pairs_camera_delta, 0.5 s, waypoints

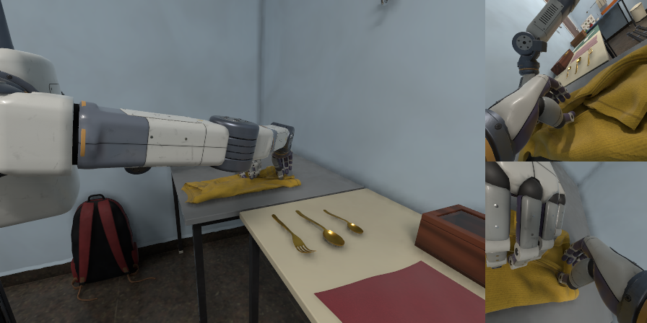R 142 51 933, 18 90 41, 5 -42 91, 26, tips 15 27 124, 21 67 125, 4 67 125, -13 67 122, -27 69 110. L 21 55 898, 38 92 -6, -53 27 81, 30, tips 15 -24 124, 21 -69 126, 4 -69 125, -13 -69 121, -27 -71 109. Camera 1142, 0 -95 -31

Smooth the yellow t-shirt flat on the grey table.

R: position x=-17 y=-44 z=-91 rotation rx=+5.8 ry=+13.6 rz=+7.0 grip=+1 thumb thumb_x=+0 thumb_y=+0 thumb_z=+0 index index_x=+0 index_y=-1 index_z=+0 middle middle_x=+0 middle_y=+1 middle_z=+0 ring ring_x=+0 ring_y=+0 ring_z=+0 little little_x=+0 little_y=+0 little_z=+0 | L: position x=+38 y=-77 z=+78 rotation rx=+10.1 ry=-10.4 rz=+4.5 grip=-1 thumb thumb_x=+0 thumb_y=+0 thumb_z=+0 index index_x=+0 index_y=+0 index_z=+0 middle middle_x=+0 middle_y=-1 middle_z=+0 ring ring_x=+0 ring_y=+0 ring_z=+0 little little_x=+0 little_y=+0 little_z=+0
